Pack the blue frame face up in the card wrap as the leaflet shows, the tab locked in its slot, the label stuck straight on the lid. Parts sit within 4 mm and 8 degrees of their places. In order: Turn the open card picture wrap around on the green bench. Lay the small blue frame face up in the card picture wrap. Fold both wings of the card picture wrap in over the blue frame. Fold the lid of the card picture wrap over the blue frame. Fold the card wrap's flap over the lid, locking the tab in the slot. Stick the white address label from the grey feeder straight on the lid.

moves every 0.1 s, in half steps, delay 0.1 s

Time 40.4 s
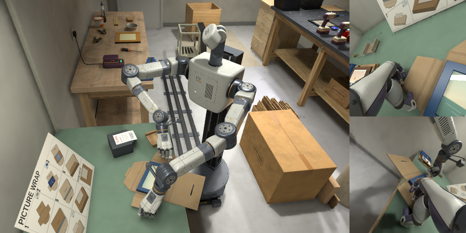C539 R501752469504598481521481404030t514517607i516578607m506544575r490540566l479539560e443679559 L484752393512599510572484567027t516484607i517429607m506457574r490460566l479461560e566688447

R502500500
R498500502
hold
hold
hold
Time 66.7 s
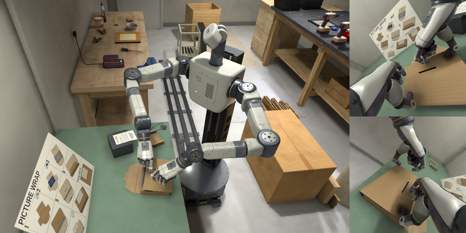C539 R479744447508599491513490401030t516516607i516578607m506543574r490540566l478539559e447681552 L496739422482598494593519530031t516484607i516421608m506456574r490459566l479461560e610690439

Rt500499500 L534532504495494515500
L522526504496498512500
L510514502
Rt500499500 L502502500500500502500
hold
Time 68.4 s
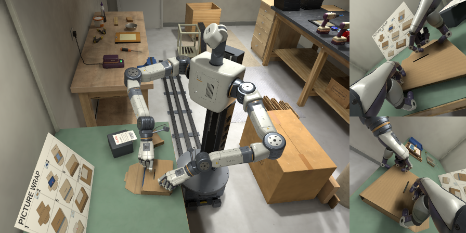C539 R480745448507599490501490401031t515515607i516578607m506543574r490540566l478539559e447681552 L502750422471595492592530524029t516484607i517424605m506456574r490459566l479461560e618694440

R492468497498504500500 Li499496504e487488496
R468470497498488500500t500501500 Li498494504
R448490498498474498500 Lt499499499
R436498496499468496500 Li498493504
R438502496498466498500 Lt499499499
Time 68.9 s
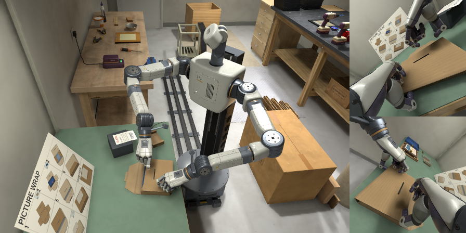C539 R476740448508599489503489401031t516515607i516578607m506543574r490540566l478539559e446679554 L500750420470595494594531517030t517485608i516424606m506456574r490459566l479461560e615691439

R446506497498466500500 L499512496t498499499i498493504
R452510498498468500500 Lt499500500
R456516499498470500500e507540497
R458522499498470500500e511534492 Li499495503
R460530499498470502500 Lt501500500i499496503
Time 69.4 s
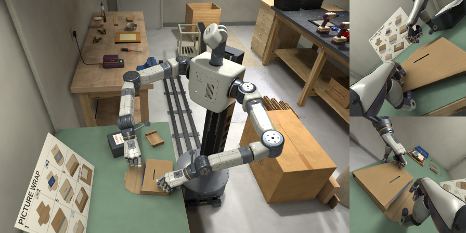C539 R463742448512599491530487405030t516516607i516578607m506543574r490540566l478539559e445689555 L500749420470595494594531517031t515484607i516421608m506456574r490459566l479461560e615691439

R464532498498472502500
R478522498498482502500
hold
Li499497502
hold
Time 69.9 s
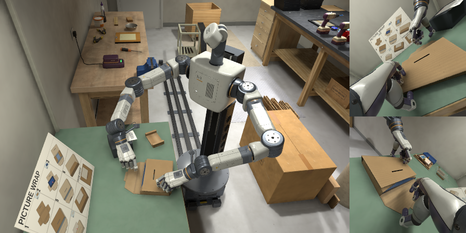C539 R457747448513599491547486413030t516516607i516578607m506543574r490540566l478539559e449695552 L500749420470595494594531517031t516484607i516421608m506456574r490459566l479461560e615690439

R496502497
Li499498502
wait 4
R499504496 Li500499501
hold
hold
hold
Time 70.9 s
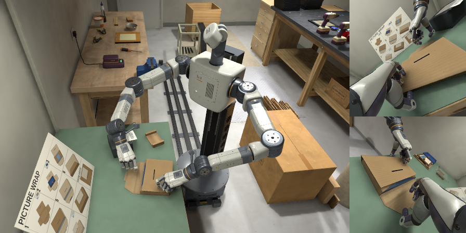C539 R456747448513599491547486413030t516516607i516578607m506543574r490540566l478539559e449695551 L500750420470595494594531517031t516484607i516421607m506456574r490459566l479461560e615690439

R496502499 Lt499501500i499499502
R496502501 L496512499 B500500501
R493502503 L494512501501502496500i499500502 B500500503
R491502507500502500500 L489514502 B500500505
R486502510500504500500 L485514506501502496500 B500500506
R484502514500504500500 L483514507501504496500t501500500 B500500508
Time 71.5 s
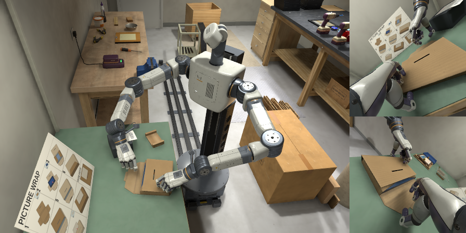C539 R456747448513599491547486413030t516516607i516578607m506543574r490540566l478539559e448695551 L500749420470595494594531517031t515485607i516421607m506456574r490459566l479461560e615691440

R479504515500504500500 L476514510 B500500510
R475504518500504500500 L474514512501506496500 B500500512
R474502522500506500500 L469514513501506496500 B500500513
R470500525500508500500 L465514515503506496500 B500500515
R469502527502508498500 L463514516503506496500 B500500517
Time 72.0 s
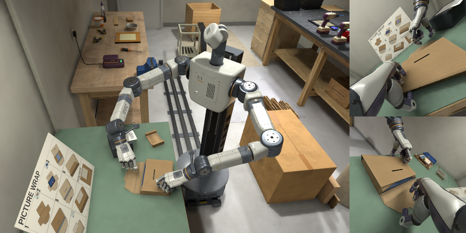C539 R456747448512599491547486413030t516516607i516578607m506543574r490540566l478539559e446696552 L500749420470595494594531517031t516485607i516421607m506456574r490459566l479461560e615691441

R467502529502508498500e480492533 L461514518501508496500 B500500518
R465502531500508500500e478490537 L456514519501508496500 B500500519
R460500534500508500500 L454514521501508496500 B500500520
R460502536500508500500 L452514523501510496500i500500502 B500500521
R457504538500508500500 L450514522501510496500 B500500522
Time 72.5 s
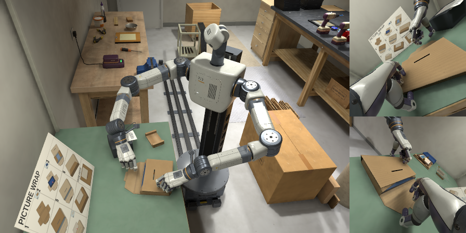C539 R456747448513599491547486413030t516516607i516578607m506543574r490540566l478539559e442694552 L500749420470595495594530517031t516485607i516421608m506456574r490459566l479461560e615693443

R457504538500510500500 L449514524500510498500i500501502 B500500522
R457502540500510500500 L447514526500510498500 B500500523
R455500541500510500500 L445514525501510496500 B500500524
R455500541500510498500e478490545 L445514525501510496500 B500500524
R455502541500510498500 L445514525501510496500e445502501 B500500524
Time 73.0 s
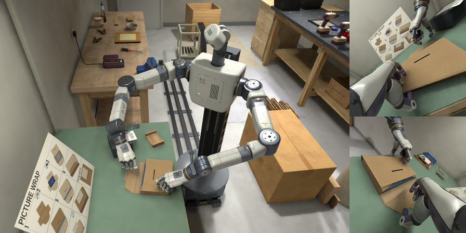C539 R456747448512599491547486413030t516516607i516578607m506543574r490540566l478539559e438694553 L500749420470595494594531517031t516485607i516421608m506456574r490459566l479461560e614696447

R455502539500510500500 L445514525501510496500 B500500524
R455504541502510500500 L445514525501510496500 B500500524
R457502540502510500500 L447514526500510498500 B500500523
R457502540500510500500 L449514526500510498500i499500501 B500500523
R457502538500510500500 L449514524501510496500t500499500 B500500522
